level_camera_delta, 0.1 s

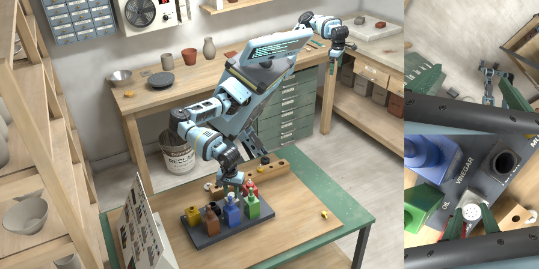R 10 1134 1127, -1 100 -1, -94 0 35, 33. L 660 961 1885, 0 100 0, -60 0 -80, 110. Base. Camera 1238, -6 58 81, 99 10 0

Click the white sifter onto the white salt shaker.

R500500500501500500467 L500499498500500500500 B500500500
